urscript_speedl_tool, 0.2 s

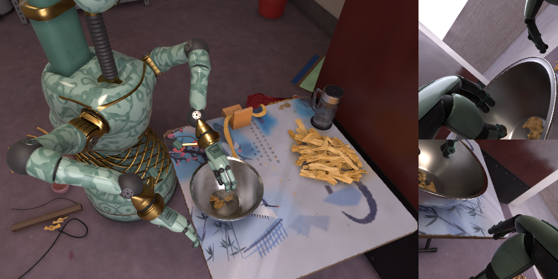R -70 727 311, 0 100 0, 90 0 -43, 81, tips 13 -10 103, 18 89 104, 3 90 105. L 49 708 441, 24 90 -37, -48 44 76, 29, tips 12 -18 105, 18 -61 105, 4 -60 105. Camera 789, 1 76 65, 100 -1 0

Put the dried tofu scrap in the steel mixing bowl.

speedl(in_tool([0.000, 0.000, 0.000, 0.00, 0.00, 0.00]), a=5) # right
rq_move(0) # right
set_thumb([0.000, 0.000, 0.000]) # right
set_index([0.000, 0.000, 0.000]) # right
set_middle([0.000, 0.000, 0.000]) # right
speedl(in_tool([-0.007, -0.026, -0.197, -0.07, -0.02, 0.01]), a=5) # left
rq_move(161) # left
set_thumb([0.000, 0.000, 0.000]) # left
set_index([0.000, 0.000, 0.000]) # left
set_middle([0.000, 0.000, 0.000]) # left
